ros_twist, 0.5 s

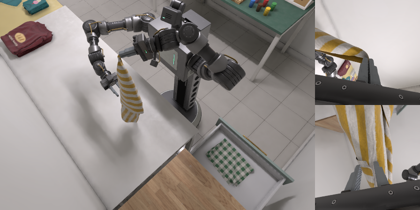R 529 41 1161, 1 99 -14, -100 1 0, 30. L 488 124 1524, 77 -56 -30, 24 -17 95, 2. Base. Camera 757 710 2197, -29 -39 -88, -77 64 -3

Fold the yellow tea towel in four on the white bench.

right_twist: {linear: {x: 0.001, y: 0.029, z: -0.004}, angular: {x: 0.00, y: 0.00, z: 0.00}}
right_gripper: {position: 0.030}
left_twist: {linear: {x: 0.000, y: 0.000, z: 0.000}, angular: {x: 0.00, y: 0.00, z: 0.00}}
left_gripper: {position: 0.000}
cmd_vel: {linear: {x: 0.000, y: 0.000}, angular: {z: 0.000}}
